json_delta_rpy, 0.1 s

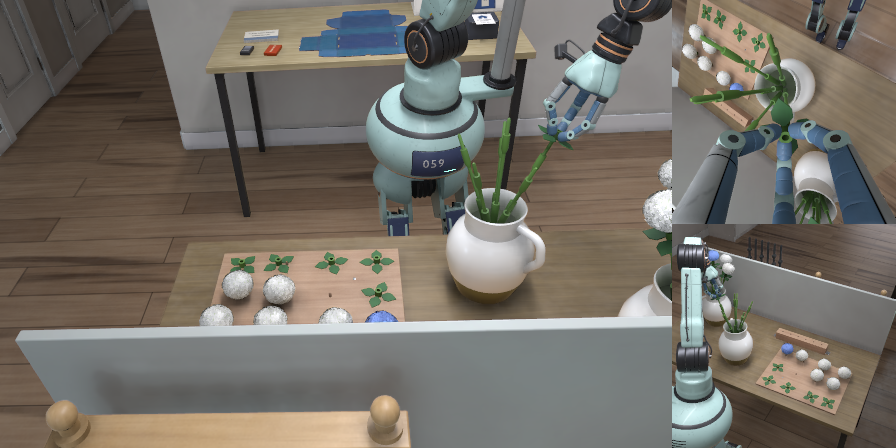R 443 109 388, -2 -37 -93, 18 91 -37, 9, tips 0 -12 146, 12 7 146, -10 6 146. Base. Camera 1308 -394 930, -78 6 -63, 13 99 -6

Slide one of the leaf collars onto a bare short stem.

{"arm": {"position": {"x": -1.7, "y": -0.1, "z": -1.6}, "rotation": {"roll": 0.5, "pitch": -0.5, "yaw": -0.5}, "grip": 0.00}}
